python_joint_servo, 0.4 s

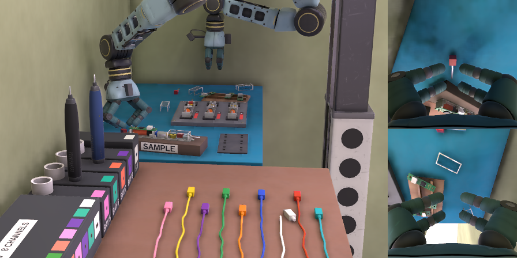R joints -25 3 15 126 9 -103 80, 280 -316 75, 0 0 -100, 0 -100 0, 24, tips 19 -20 109, 19 20 109, -19 19 109, -19 -20 109. L joints 64 17 -105 57 -102 71 -95, 482 162 15, -13 16 -98, -78 -62 0, 20, tips 18 18 109, 19 -18 109, -19 -18 109, -19 18 109. Torso joints 876. Base. Camera 160 1763 526, 9 -95 -30, -100 -9 0
right.servo_j([-0.428, 0.056, 0.254, 2.201, 0.160, -1.792, 1.400])
right.gripper.move(0.024)
right.move_thumb(0.019, -0.020, 0.109)
right.move_index(0.019, 0.020, 0.109)
right.move_middle(-0.019, 0.019, 0.109)
right.move_ring(-0.019, -0.020, 0.109)
left.servo_j([1.125, 0.300, -1.826, 0.994, -1.774, 1.233, -1.662])
left.gripper.move(0.020)
left.move_thumb(0.018, 0.018, 0.109)
left.move_index(0.019, -0.018, 0.109)
left.move_middle(-0.019, -0.018, 0.109)
left.move_ring(-0.019, 0.018, 0.109)
torso.move(0.876)
base.move(0.000, 0.000, 0.000)

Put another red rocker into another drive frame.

right.move_ring(-0.019, -0.019, 0.109)
left.servo_j([1.092, 0.262, -1.830, 0.916, -1.776, 1.204, -1.699])
left.move_middle(-0.019, -0.018, 0.108)
